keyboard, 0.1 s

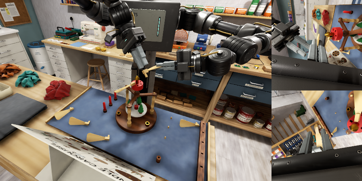R 33 229 487, 44 71 -55, -45 70 56, 22. L 106 249 513, -88 28 38, 20 95 -25, 1. Camera 587, 2 59 81, 100 -3 0

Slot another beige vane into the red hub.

R> d2 f4 s3 L> x1
